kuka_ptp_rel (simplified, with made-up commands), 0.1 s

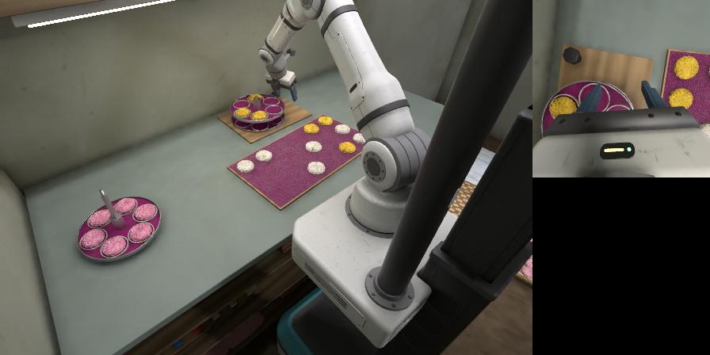R joints 13 46 86 -35 41 -93, 689 -224 898, 12 -41 -91, -96 -27 -1, 72. Torso joints 500. Base. Camera -183 499 1469, 61 -42 -67, -60 -80 -4

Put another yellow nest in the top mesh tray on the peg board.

PTP_REL {A1 1.52, A2 -1.61, A3 3.34, A4 -1.35, A5 -1.39, A6 2.01}
